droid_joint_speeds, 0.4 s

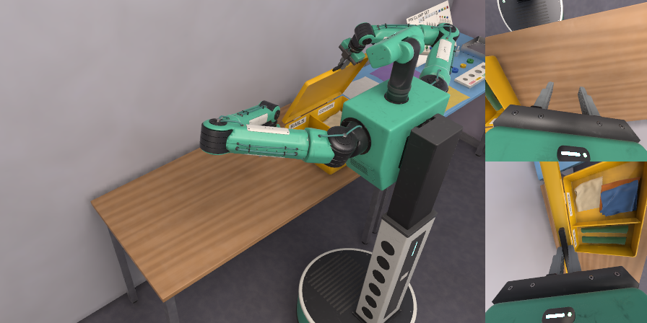R joints 102 64 -87 128 79 -86 -26, 527 -275 421, 43 1 -90, -90 0 -43, 10. L joints 110 57 -123 132 87 -70 52, 424 250 255, 0 0 -100, 35 94 0, 51. Torso joints 757. Base. Camera -668 1202 1519, 59 -45 -67, -61 -79 -1

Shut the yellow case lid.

[-0.03, 0.09, 0.00, 0.19, -0.13, 0.03, 0.10, 0.92, 0.00, 0.00, 0.00, 0.00, 0.00, 0.00, 0.00, 0.54, 0.000, 0.000, 0.000, 0.000]
